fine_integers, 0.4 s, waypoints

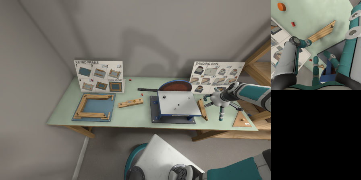R 598 -1 143, 31 1 -95, -44 89 -14, 51, tips 0 -33 146, 112 -37 129, 20 27 147, -20 27 147, -113 -37 129. Base. Camera 0 233 735, 47 37 -80, 62 -78 0
59829,-111,14337,-6729,27520,-984,5094,0,-3314,14641,11237,-3697,12915,1961,2746,14674,-1953,2725,14659,-11297,-3682,12902,0,0,0

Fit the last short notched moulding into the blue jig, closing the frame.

61907,-147,7194,-6996,28565,-701,5156,0,-3331,14712,11229,-3701,12922,1962,2734,14679,-1964,2729,14667,-11354,-3704,12839,-5,15,0
